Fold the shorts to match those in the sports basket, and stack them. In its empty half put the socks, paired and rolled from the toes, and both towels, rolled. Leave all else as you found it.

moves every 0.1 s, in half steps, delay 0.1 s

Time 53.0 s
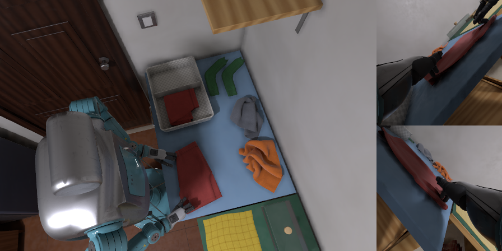C568 R474812255530594517583466545000t564596580i523581605m505585611e392745190 L451807323541591498409541504000t564405580i523420605m505416611e364752378

hold
L505500504
L510500509500498500500
R500502500 L516498516
R499502497 L521498519500498500500
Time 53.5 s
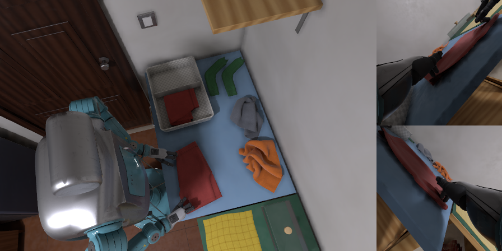C568 R474812255530594517583466545000t564596580i523581605m505585611e392745190 L453807324541591499409541504000t564405580i523420605m505416611e364752379

R497502497498502499500 L523498520500496500500
L519500519
R496502499 L518500516500496500500
R495502496 L518500516
R493502496 L519500514500496500500
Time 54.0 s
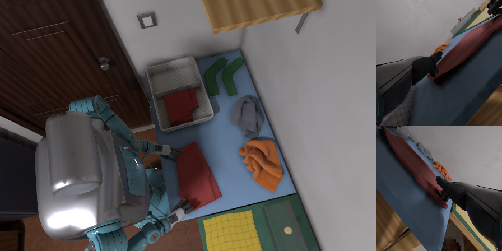C568 R473812254530594516583466545000t564596580i523581605m505585611e390745191 L459807329541591500409541501000t564405580i523420605m505416611e367752380

R493502496 L518500516
R492502498 L517506514e515500507
R493502496 L517514514e515500507
R491502495 L513520511e510504501
R486502491 L508522507e506504496
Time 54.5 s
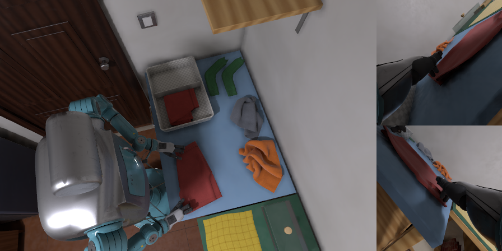C568 R471813253530594516583466545000t564596580i523581605m505585611e389744191 L463809333541591500409541500000t564405580i523420605m505416611e370752381

R482502490 L496520501e498504493
R478502491 L485518495
R480504491 L477512493
R483502493 L475506492498502499500
R483502493 L476502490500504500500
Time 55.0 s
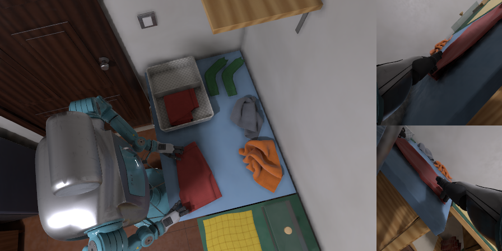C568 R467813251530594516583466545000t564596580i523581605m505585611e384741192 L460813332541591500409541500000t564405580i523420605m505416611e369753379

R483502493 L476502490500504500500
R483502493 L472502489499504502500
R482500492 L472502489
R482500492 L474502490500504500500
R481500494 L476500490
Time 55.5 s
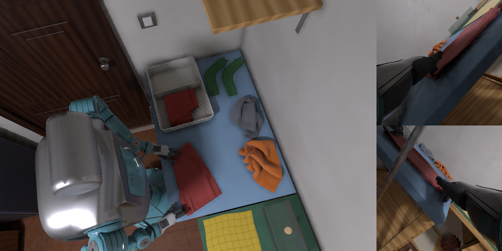C568 R462814248530594516583466545000t564596580i523581605m505585611e378738194 L453814329541591498409541503000t564405580i523420605m505415611e364751379

R487496496501500498500 L480498491
R492490498501500496500 L485492495m500501499
R496482499501500496500 L489482496m500502499
R498474499503500497500 L490476497
R498474499 L494476498m500500501e500492513
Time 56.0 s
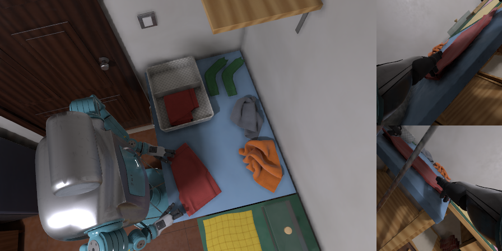C568 R460811248532593517582464544000t564596580i523581605m505585611e375735196 L449811328541591498409541504000t564405580i523420605m505416610e361750380

R500480500501500498500 L498480499m500499501
R500488500 L500488500
hold
hold
hold
L512480495501506504500
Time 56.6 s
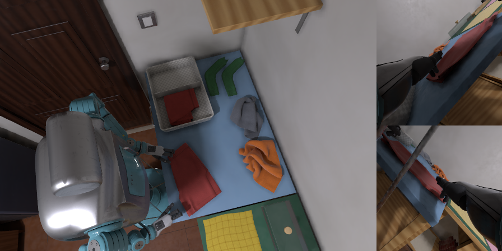C568 R459807248533593517582463544000t564596580i523581605m505585611e374733194 L448808327541591498409541504000t564405580i523420605m505416611e361749382

L525462489502512507500
L539452483503520511500
L547454477502526513500
L550466474504530514500
L552478475506532514500
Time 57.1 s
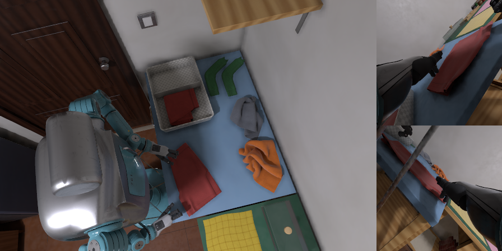C568 R459807248533593517582463544000t564596580i523581605m505585611e374733195 L455799324533594495407534516000t564405580i523420605m505416611e371749387

L552486475505532516500
L552488477505532516500
L549492478505530516500
L548492475505530516500e598476508
L543494476506530514500e597472504
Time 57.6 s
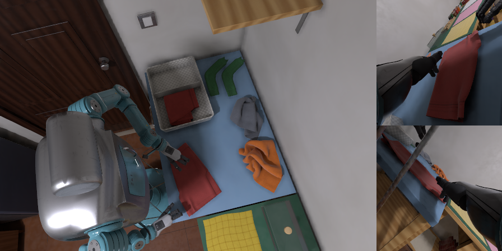C568 R459807248533593517582463544000t564596580i523581605m505585611e374733195 L469795317517598493413518546000t564405580i523420605m505416611e401746392

L543496478506532514500e590470500
L539500477505532512500e582470495
L536500478505532510500e575470488
L532502479508532509500e570470485
L530502480506532508500
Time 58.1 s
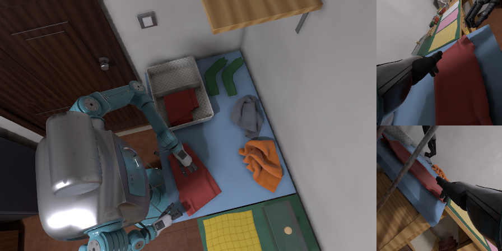C568 R459807248533593517582463544000t564596580i523581605m505585611e374733195 L479795312505600496427507568000t564405580i523420605m505416611e419740391

L524504485504526506500
L518504489503518505500
L508502494503510503500
hold
L500500500500500500500
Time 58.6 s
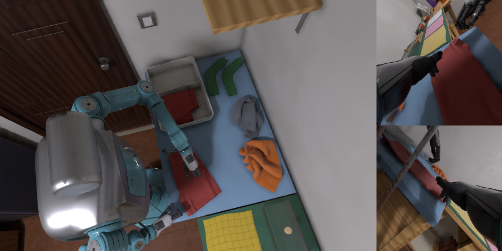C568 R459807248533593517582463544000t564596580i523581605m505585611e374733195 L484796309500600500442500582000t564405580i523420605m505416611e431734387

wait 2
Lt503502501i500499502
Lt512522514i499494511m500497503
Lt506553533i498485519m500492508
Lt478581542i498478516m500486511
Lt443587530i499484508m499482510
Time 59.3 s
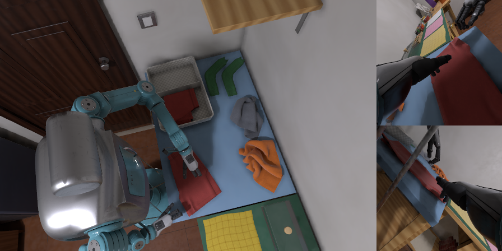C568 R459807248533593517582463544000t564596580i523581605m505585611e374733194 L484796309500600500442500582030t571450610i522403623m505407619e430734387

Lt446560514i499494502
Lt469531500i500498500m500493503
Lt489513497m500498501
Lt494505498
L500506500
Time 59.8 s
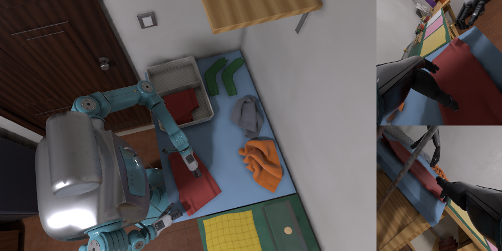C568 R459807248533593517582463544000t564596580i523581605m505585611e374733194 L484796309500600500442500582096t519511624i521395624m504394625e430734387

L498518499
L498528499
L498530499
L500528500
L500528500500498500500
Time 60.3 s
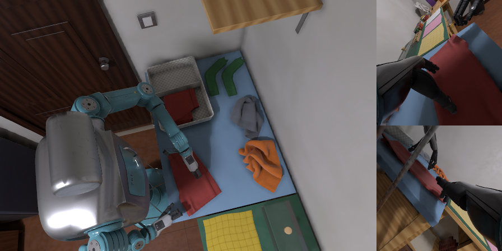C568 R459807248533593517582463544000t564596580i523581605m505585611e374733194 L484801309500600500442500582096t515512623i521394624m504394625e430736386

L500522500
hold
L500504500
hold
hold
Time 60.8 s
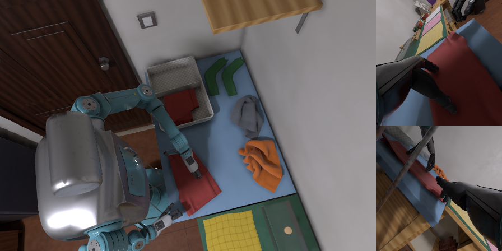C568 R459807248533593517582463544000t564596580i523581605m505585611e374733194 L484805309500600500441500581096t515512623i521394624m504394625e429738384

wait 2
L500502500
L500504500
L500504500
L500504500
hold
L500502500
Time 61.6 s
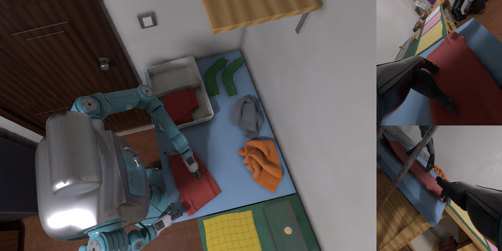C568 R459807248533593517582463544000t564596580i523581605m505585611e374733195 L484806309500600500441500581096t515512623i521394624m504394625e429739384

L500504500
hold
L498504499
L495504503500498500500
L492504506500494500500
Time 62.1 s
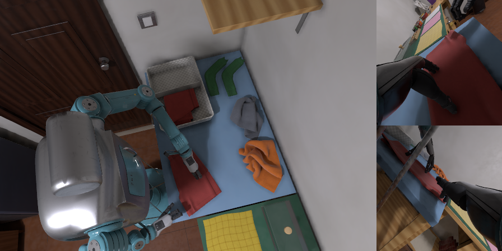C568 R459807248533593517582463544000t564596580i523581605m505585611e374733195 L484807309500600500441500581096t515512623i521394624m504394625e429739384

L486504510500490500500
L481506513500488500500
L479504514500486500500
L478504516502486501500
L478504516502486501500m500503500
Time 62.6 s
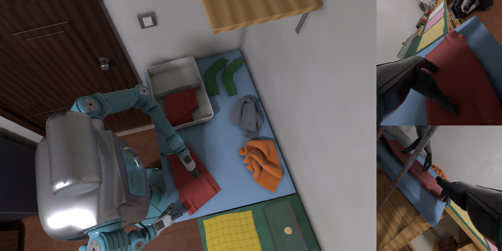C568 R459807248533593517582463544000t564596580i523581605m505585611e374733194 L480807311500600499435501576096t515512623i521394624m504392625e423741386

L477504514502486501500
L478504516502484501500
L478504516502484501500t501500500m500503501
L478504516500486500500m500503501
L477504514499486502500i499500500m500504501
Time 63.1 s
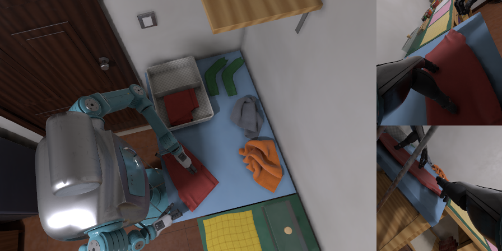C568 R459807248533593517582463544000t564596580i523581605m505585611e374733194 L475807314501600500425501566096t515512623i522394624m504392625e415744388

L479504514501486503500m500504501
L479504514502486501500
L476506515502486501500t500500499m500504501
L476506515501484503500t500501499
L478504516501484503500t500503498
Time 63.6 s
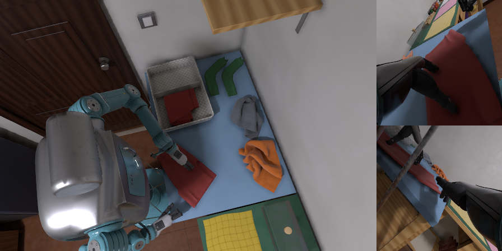C568 R459807248533593517582463544000t564596580i523581605m505585611e374733194 L469807318501600500418501557096t515512623i521394624m504393625e407746390

L478504516501486503500t500504498m500505501
L478506516502486501500t500502499
L476506515502486501500t500498502
L476504515501484503500i501500500
L478504516501484503500
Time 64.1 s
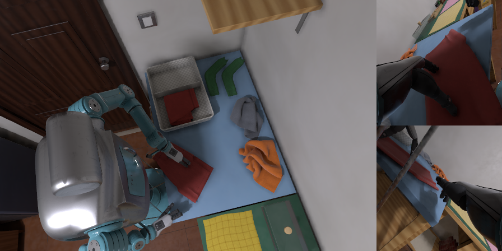C568 R459807248533593517582463544000t564596580i523581605m505585611e374733194 L464807321502600500411502546096t515515621i521394624m504393625e399747391

L481506513501488503500t500499500m500504501
L484506510501492503500t500499500
hold
Lm499504501
Li499499500
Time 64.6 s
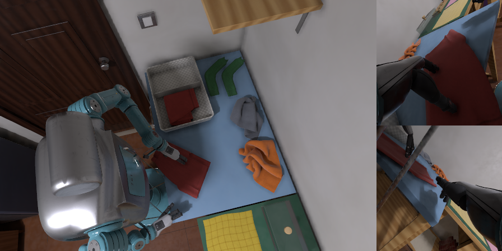C568 R459807248533593517582463544000t564596580i523581605m505585611e374733194 L460807323501600500407501537096t515512623i522395624m505394625e394748391

hold
hold
Lt500501500
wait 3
Lt501499500
L496506501501496503500
L490506499501494503500
L486504498501494503500
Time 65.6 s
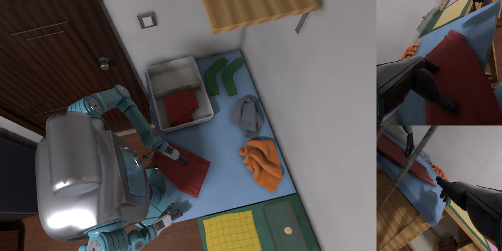C568 R459807248533593517582463544000t564596580i523581605m505585611e374733195 L459807323501600500407501536096t515512623i521394624m504393625e393748391

L486504498501494503500
L486506498501494503500
L486506498499496502500
L490504499499496502500t500498499
L494504498501498503500t500498500
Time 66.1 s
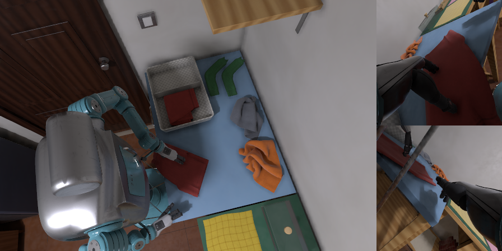C568 R459807248533593517582463544000t564596580i523581605m505585611e374733194 L456807323501600500405502531096t515512623i521394624m503394625e390749390

Lt500498500
Lt501496501
hold
L500500500500500500500t500494503i501504502
L497490501t499488502i501511501m501507500
L493476502498502499500t499491501i500515501m501512500
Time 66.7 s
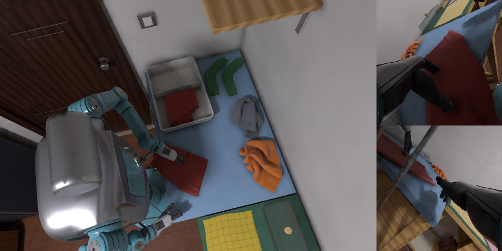C568 R459807248533593517582463544000t564596580i523581605m505585611e374733194 L456807323502600500405502531096t516508624i521395625m503395626e390749390

L489462503496502492500t500490500m500511500
L484454505492500485500i500503500m500510500
L474460510490500478500i500502500m500505500
L466468514490500472500m500500499
L459476516491500470500t500493500i500512500m500505499
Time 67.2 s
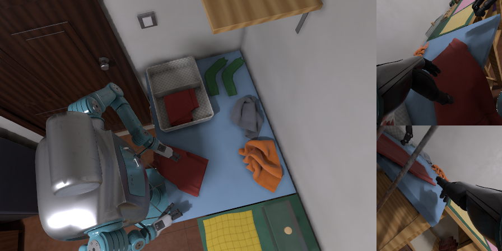C568 R459807248533593517582463544000t564596580i523581605m505585611e374733194 L453798324512599495406512531071t516495626i521408626m504409626e383745394

L454480519489500469500t500501499i500501500m500501500
L452486518490500467500t500495500i500504500m500503500
L450494518490500467500t500503499i500495500m500499500e420460502
L448502517491500470500m500499500
L448508517490500472500
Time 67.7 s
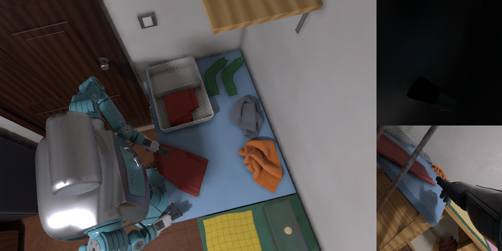C568 R459807248533593517582463544000t564596580i523581605m505585611e374733194 L442793328539591487413541528065t516493625i521414626m504412625e362735397

L446512516490500472500e461476496
L442516517491500470500
L443516515489500469500
L441518513489500469500
L447522508490500467500
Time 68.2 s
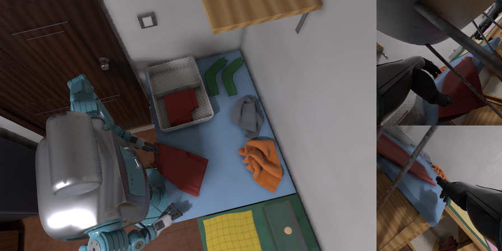C568 R459807248533593517582463544000t564596580i523581605m505585611e374733194 L429795332561576480427565524070t515495624i521411626m504411625e353729397

L454528506490502467500
L461542504489502469500
L466560502489500469500
L471566499491500474500e523572436
L480558498493500481500e532562445
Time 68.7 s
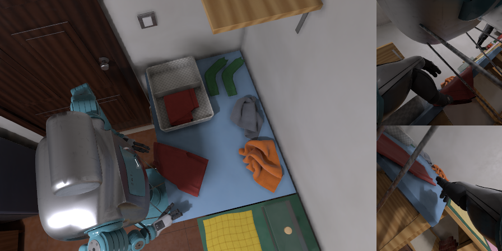C568 R459807248533593517582463544000t564596580i523581605m505585611e374733194 L416805333582550472452586516070t515495624i521411626m504411625e355744384

L490540499495500488500e529542461
hold
hold
L502502501502498501500
hold
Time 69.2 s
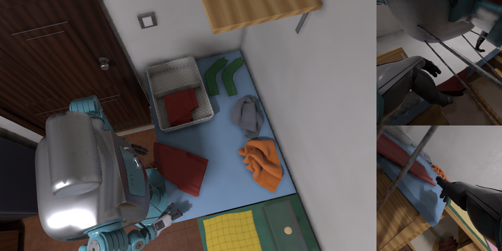C568 R459807248533593517582463544000t564596580i523581605m505585611e374733195 L415812333585543470459590514070t515495624i521411626m504411625e359749379

hold
L502502501499500497500t500503500i500498500m500498500
L501504503498498493500t500508500i500492500m500492500
L505508504495496488500t500513500i500490500m500487500e522524478
L508510502495496484500t500514499i500487499m500486500e529530467
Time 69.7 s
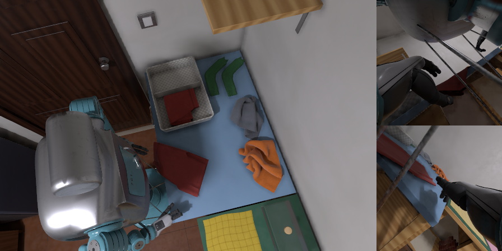C568 R459807248533593517582463544000t564596580i523581605m505585611e374733195 L415812333587540471462592513079t515500624i521406626m504406625e361752377

L511512504495496482500i500491499m500490500e528532459
L511510504495494484500i500495499e525530454
L511508504495494484500
L511506504495496484500
L518502502497498489500i500499500
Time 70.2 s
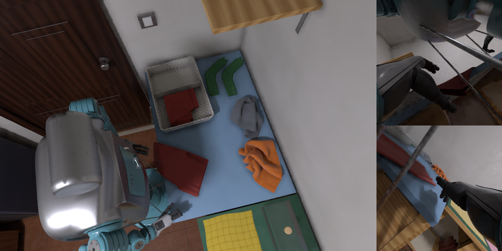C568 R459807248533593517582463544000t564596580i523581605m505585611e374733195 L418814335593524473477597507096t515512623i521395624m504394625e369760364

L521500500
L527500500
L532502498
L535500495
L536500493
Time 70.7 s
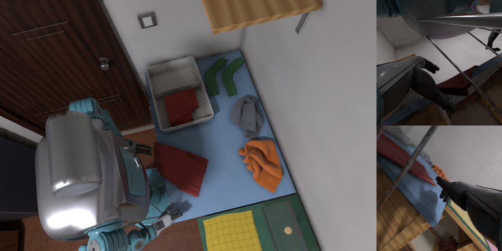C568 R459807248533593517582463544000t564596580i523581605m505585611e374733195 L424814335594521474480598506096t515512623i521396625m504394625e372761364

L536500493
L535500490
L530500493
L523500493
L514498494
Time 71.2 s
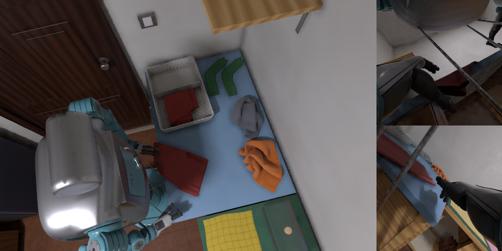C568 R459807248533593517582463544000t564596580i523581605m505585611e374733195 L433814333594521474480598506096t515512623i521396625m504394625e376761364

L508496496
L503486497
L501474498
L496470499
L492472498
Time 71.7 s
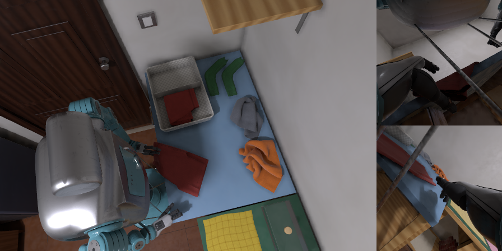C568 R459807248533593517582463544000t564596580i523581605m505585611e374733195 L435810332594521474480598506096t515512623i521396625m504394625e373759370

L489474494
L488476492500500500500
L489476490499502502500
L489476490501502504500
L490480493501502504500
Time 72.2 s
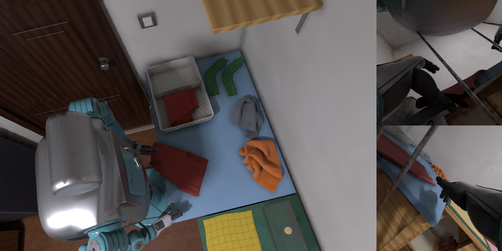C568 R459807248533593517582463544000t564596580i523581605m505585611e374733195 L432804330594522473479597506096t515512623i521396625m504394625e369755376

L494486494
L497492495500502500500
hold
hold
L500500500500500500500
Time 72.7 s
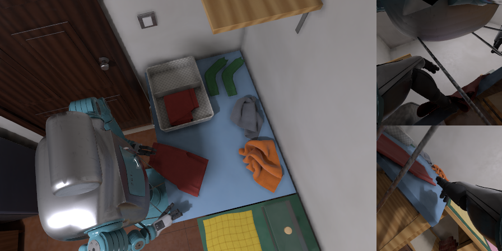C568 R459807248533593517582463544000t564596580i523581605m505585611e374733195 L431801328593524472477597507096t515512623i521396625m504394625e367754378

hold
Lt500496501i500504501m500505500
Li500505501
Lt500494501i500504500m500505500
Lt500493501i500499499m500505500
Lm500505500
Lt500495500m500505500
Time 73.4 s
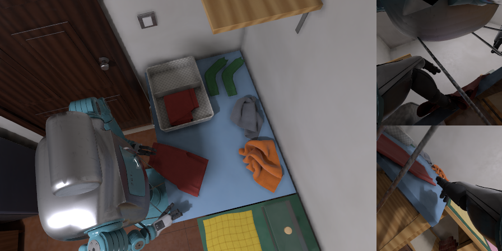C568 R459807248533593517582463544000t564596580i523581605m505585611e374733195 L431801328593524473477597507087t515504625i521405627m504401625e367754378

Lt500496500i500491498m500505500
Lt500496500m500505500
Lt500496500m500505500
Lt500496500m500505500
Lt500496500m500505500
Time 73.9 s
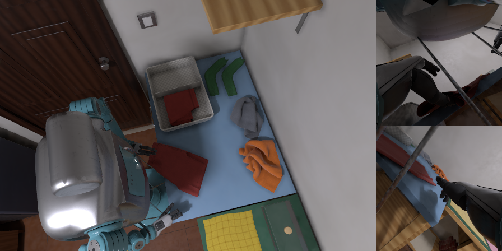C568 R459807248533593517582463544000t564596580i523581605m505585611e374733195 L431801328593524473477597507080t515498625i521398626m504408625e367754378

Lt500496500m500505500
Lt500496500m500505500
Lt500496500m500505500
Lt500496500m500505500
Lt500496500m500505500
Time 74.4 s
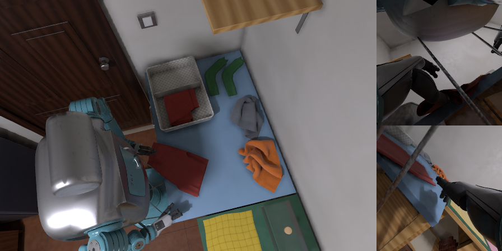C568 R459807248533593517582463544000t564596580i523581605m505585611e374733195 L431801328593524473477597507071t515493625i521398625m504416625e367754378

Lm500505500
Lt500497500m500505500
Lt500497500m500505500
Lt500497500m500505500
Lt500497500m500505500
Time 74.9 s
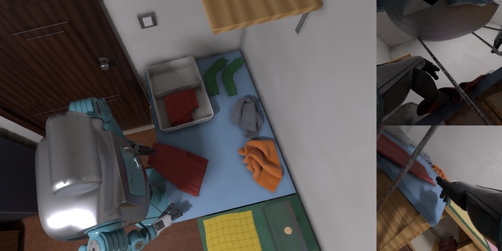C568 R459807248533593517582463544000t564596580i523581605m505585611e374733195 L431801328593524473477597507064t515490625i521398625m504423625e367754378

Lt500497500m500505500
Lt500497500m500505500
Lt500497500m500505500
Lt500497500m500505500
Lt500497500m500505500
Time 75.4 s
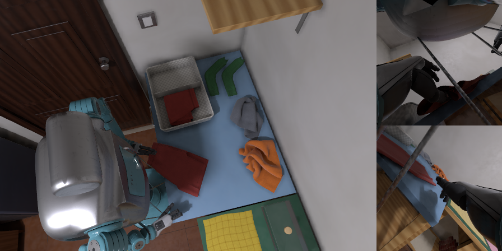C568 R459807248533593517582463544000t564596580i523581605m505585611e374733195 L431801328593524473477597507057t515486625i521398625m504430625e367754378

Lt500497500m500505500
Lt500497500m500505500
Lt500497500m500505500
Lt500497500m500505500
Lt500497500m500505500
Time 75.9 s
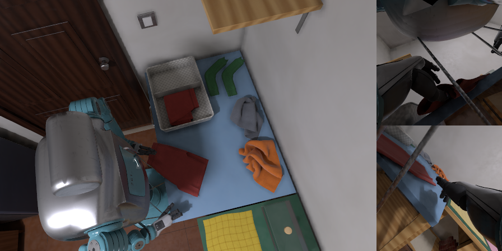C568 R459807248533593517582463544000t564596580i523581605m505585611e374733195 L431801328593524473477597507050t515482625i521398625m504438625e367754378

Lt500497500m500505500
Lt500496500m500505500
Lt500496500m500505500
Lt500496500m500505500
Lt500496500m500506500
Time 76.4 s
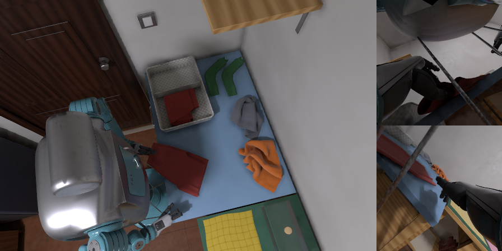C568 R459807248533593517582463544000t564596580i523581605m505585611e374733195 L431801328593524473477597507041t515478625i521398625m504446626e367754378

Lt500496500m500506500
Lt500495500m500505500
Lt500495500
Lt500495499
Lt500495499
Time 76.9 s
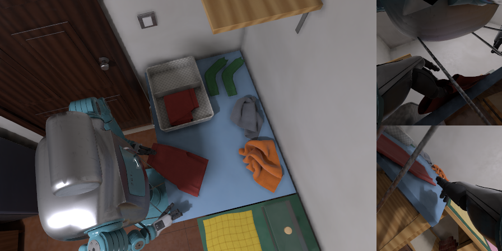C568 R459807248533593517582463544000t564596580i523581605m505585611e374733195 L431801328593524473477597507033t515473625i521398625m504453626e367754378

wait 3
Lt500497500m500501499
hold
hold
Lt499496500
Lt499495500
hold
Lt500494499
L500502500t500493499
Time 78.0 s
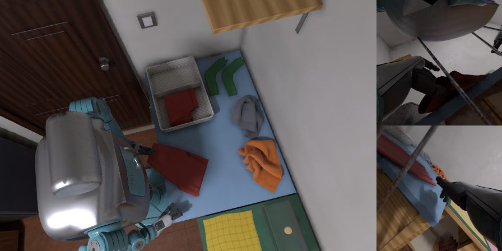C568 R459807248533593517582463544000t564596580i523581605m505585611e374733195 L431801328593524473477597507028t515468625i521398625m504451626e367754378

L500504500
L500506500t500495498i500501500
L498506499t501482493i500510502m501509495
L498506499t503471487i500518503m501513493
L500506500t504467484i500519502m501514492
